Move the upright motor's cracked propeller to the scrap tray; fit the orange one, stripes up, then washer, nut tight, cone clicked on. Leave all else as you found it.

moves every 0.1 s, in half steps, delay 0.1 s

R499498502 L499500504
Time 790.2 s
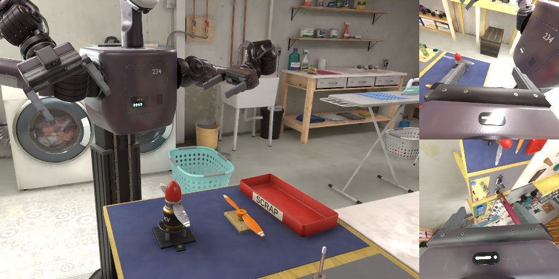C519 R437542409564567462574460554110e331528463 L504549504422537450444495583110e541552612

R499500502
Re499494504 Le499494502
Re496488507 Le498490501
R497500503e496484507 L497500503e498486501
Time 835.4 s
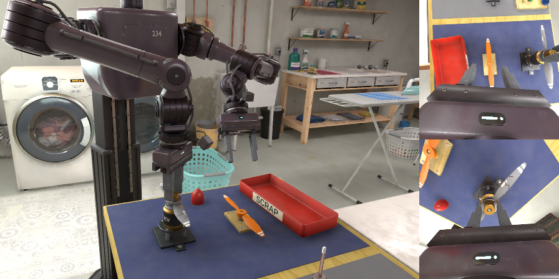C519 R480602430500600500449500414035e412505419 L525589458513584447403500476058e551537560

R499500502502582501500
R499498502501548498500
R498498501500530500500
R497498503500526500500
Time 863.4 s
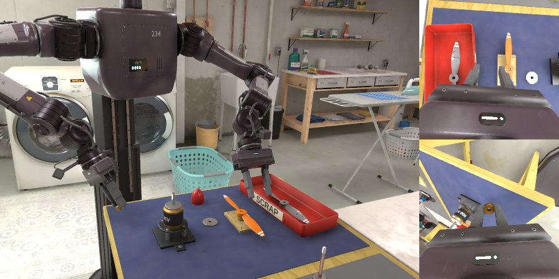C519 R445616441552584483445547569025e344517440 L537614455520582447406500466044e548547566

L448502470
L463508479500502500500
L476512489
L491512495
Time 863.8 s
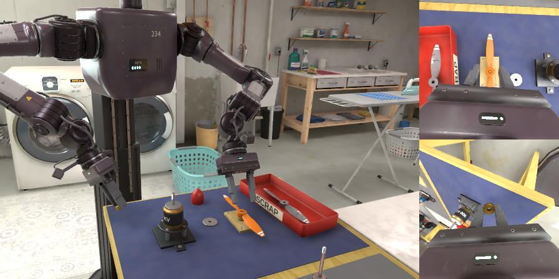C519 R445616441552584483445547569025e344517440 L526615448519583447405500467044e545550557

hold
L499500504
hold
hold
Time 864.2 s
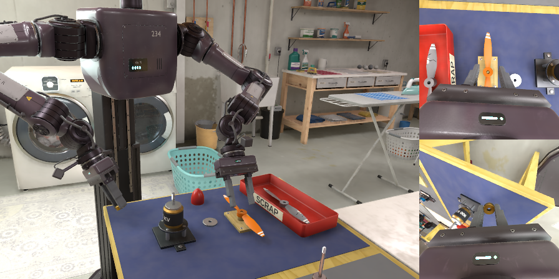C519 R445616441552584483445547569025e344517440 L525617448519583447405500467044e544551555

hold
hold
L503498503
hold
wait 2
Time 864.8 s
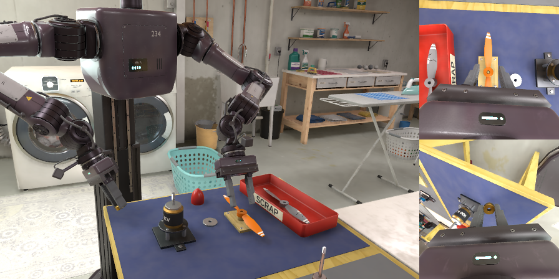C519 R445616441552584483445547569025e344517440 L526617448519583447405500467044e544551556

L499516502500498500500
L501532502500496500500
L501530504
L499522504500498500500
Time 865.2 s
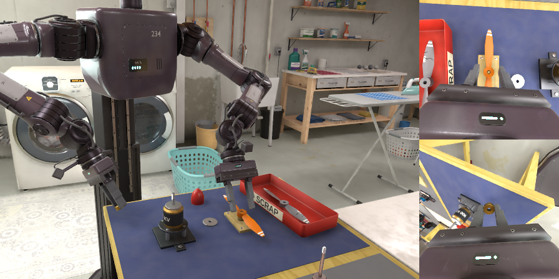C519 R445616441552584483445547569025e344517440 L526621448520583447406500466044e543552555

hold
L499502504
hold
hold
L501498502500500500475
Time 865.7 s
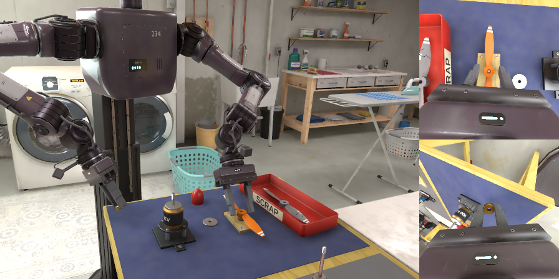C519 R445616441552584483445547569025e344517440 L526623448520583448406501465044e543553555

hold
L499498502
hold
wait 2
L499496502
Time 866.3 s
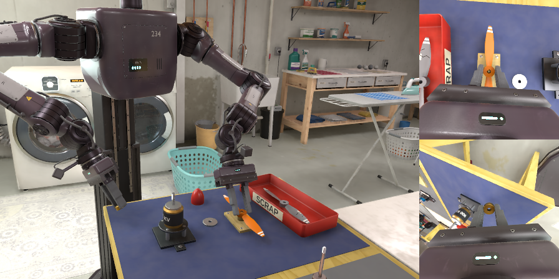C519 R445616441552584483445547569025e344517440 L526623448520583448406501465026e543553555

L499484502
L501466502
L501442502500500500490
L499422504
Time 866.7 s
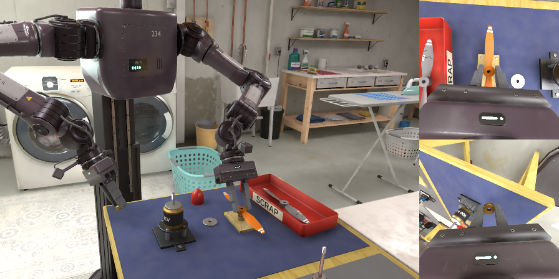C519 R445616441552584483445547569025e344517440 L526620448520583448406500465026e543552555

L494410500
L483408495
L455426483
L429448473
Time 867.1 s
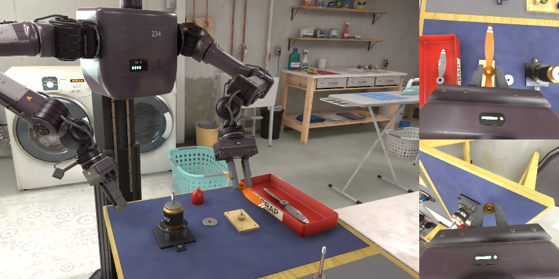C519 R445616441552584483445547569025e344517440 L524601447520583447406500465026e545548551

L414470466
L408486465e460496417
L406494464e463476418
L410496467e465458419
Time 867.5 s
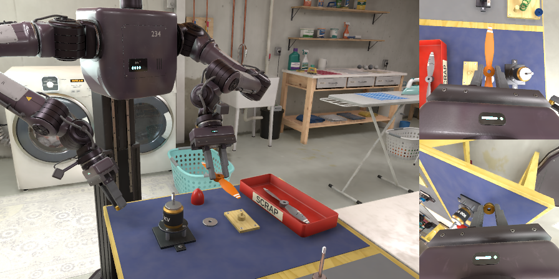C519 R445616441552584483445547569025e344517440 L506594439520583448406500465026e537547534

L419498470e463460429
L430500475e461466441
L443502481e465480456
L456506485e469496470
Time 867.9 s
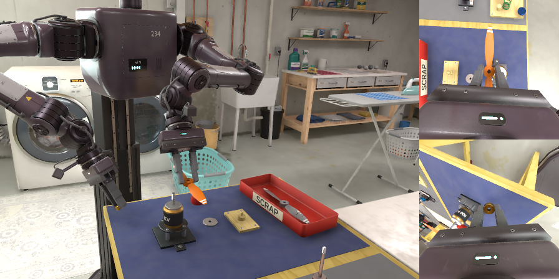C519 R445616441552584483445547569025e344517440 L488594432520583448406501465026e529539518

L473510492
L486512498
L493508502
hold
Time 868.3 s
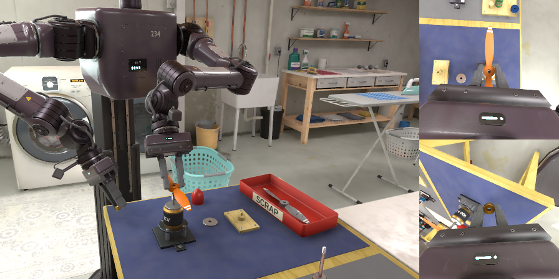C519 R445616441552584483445547569025e344517440 L481596429520583448406500465026e524539514

hold
L501500502
L501504502
L501508504
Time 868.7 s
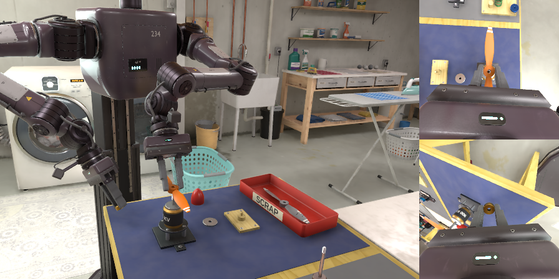C519 R445616441552584483445547569025e344517440 L481597429520583448406500465026e524539514

L501512504
L501518504
L501524502
L499528502
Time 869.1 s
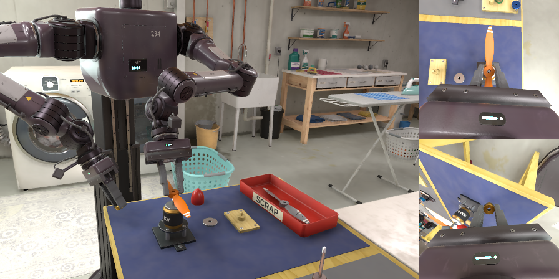C519 R445616441552584483445547569025e344517440 L481601429520583448406500465026e524540514

L499526504
L501518504
L501508502
hold
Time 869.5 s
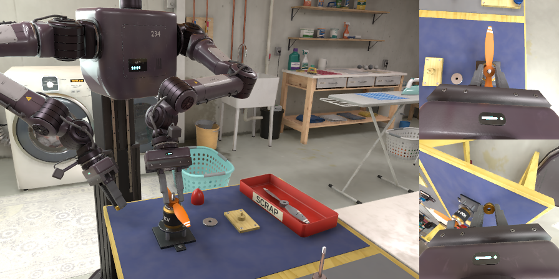C519 R445616441552584483445547569025e344517440 L481606429520583448406500465026e524542515

hold
hold
L501502504500500500528
hold
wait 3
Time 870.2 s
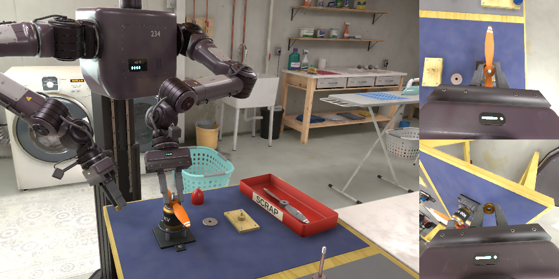C519 R445616441552584483445547569025e344517440 L481606429520582447406500465026e525542516

hold
hold
hold
L499486504
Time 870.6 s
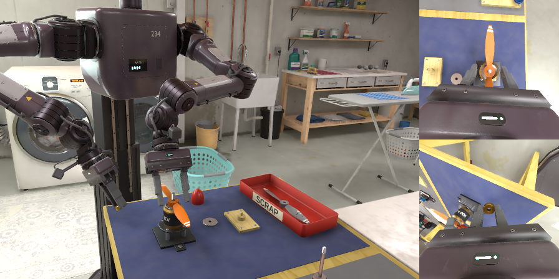C519 R445616441552584483445547569025e344517440 L481606429520583447406500465054e525542516

L499470504
L508456507
L522448517500502500500
L543458531500506500500
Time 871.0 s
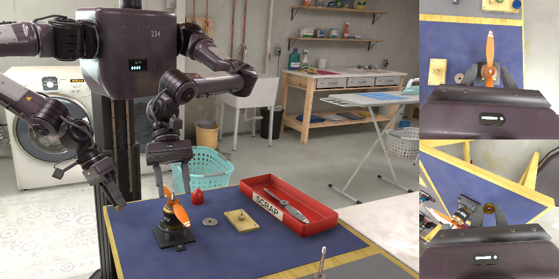C519 R445616441552584483445547569025e344517440 L482599430520583447406500466054e525541515

L564480546500508500500
L576500554500508500500
L578516554500508500500
L562540545500510500500
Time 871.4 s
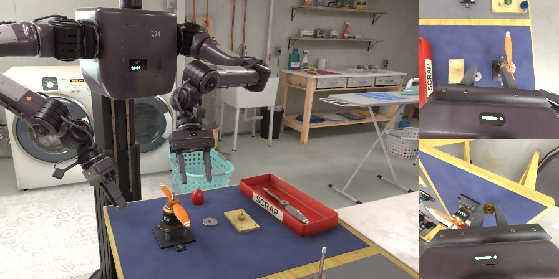C519 R445616441552584483445547569025e344517440 L497596439517583446404500471054e537539527

L539566530502510501500
L520578516500508500500
L507576506500506500500
L501564502500506500500
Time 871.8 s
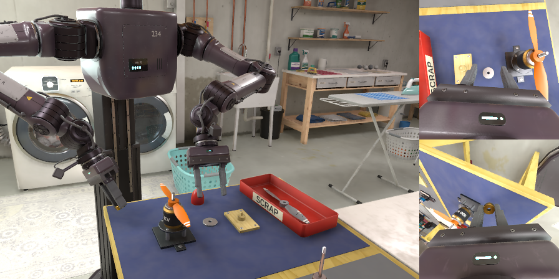C519 R445616441552584483445547569025e344517441 L505611445513583446403501478054e544542541

L497552503
L499538504498502501500
L499526504499502502500
L501514504500502500500
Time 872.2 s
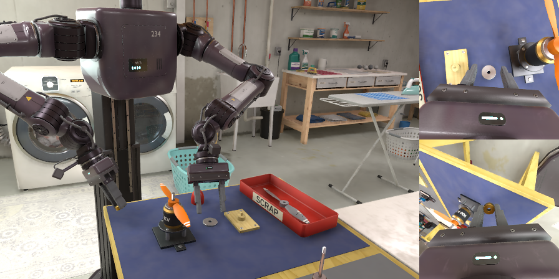C519 R445616441552584483445547569025e344517440 L504622445511583445402500480054e543545543

L499504502
hold
hold
L499512502
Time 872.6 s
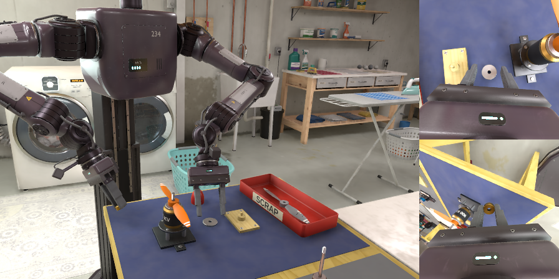C519 R445616441552584483445547569025e344517440 L504623445511583445402500481054e543546543

L498526499
L498526499
L498516501
L499508504
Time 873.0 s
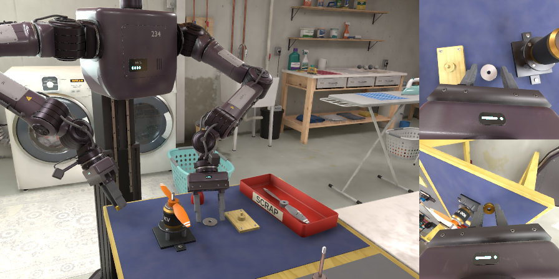C519 R445616441552584483445547569025e344517440 L504628444511583445402500481054e542547542

hold
hold
L501502504500500500478
hold
hold
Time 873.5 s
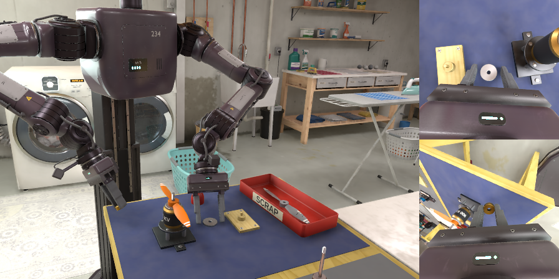C519 R445616441552584483445547569025e344517440 L504629444511583445402500481054e542547542

hold
L503502503
hold
L503494503500500500492
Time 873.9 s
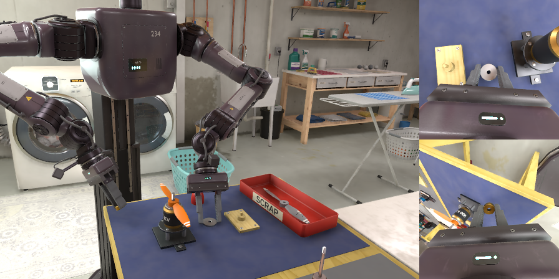C519 R445616441552584483445547569025e344517440 L504629444510583445402500481038e542547542

L501480502
L499456502
L501434502
L499418502
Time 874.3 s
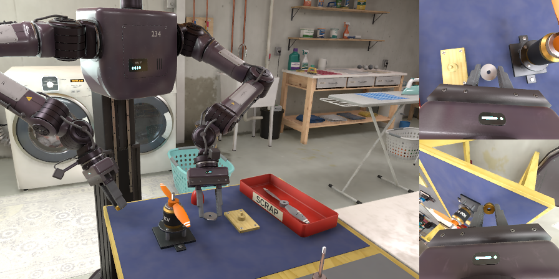C519 R445616441552584483445547569025e344517440 L504622445510583445402500481038e543546543

L499408502
L493408496
L477412487
L458428473
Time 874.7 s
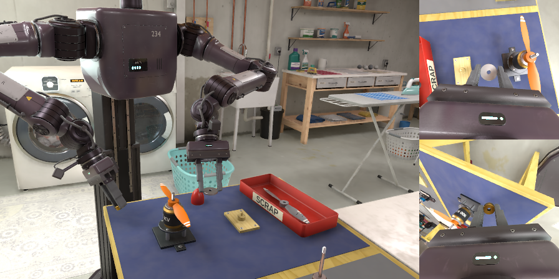C519 R445616441552584483445547569025e344517440 L503602443510583445402500481038e545541541

L439456459
L431480457
L437490461
L447498468500500500500
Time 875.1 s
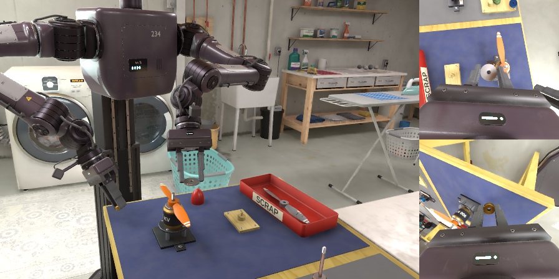C519 R445616441552584483445547569025e344517440 L489594434510583445402500481038e537538526

L457506475
L472510483
L483512493
L492510498
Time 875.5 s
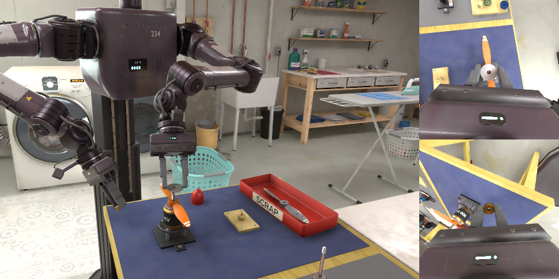C519 R445616441552584483445547569025e344517440 L481596429511583446402500481038e529538518

L498504501
hold
hold
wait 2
L501502504
